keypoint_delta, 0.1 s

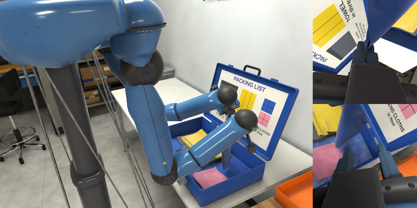R 330 537 784, 25 69 68, 92 -39 6, 49. L 309 507 927, 25 68 68, -92 39 -6, 6. Base. Camera 850, -3 43 90, 100 7 0

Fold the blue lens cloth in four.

R500500500500501501500501501 L500500500504497500496501500 B500500500
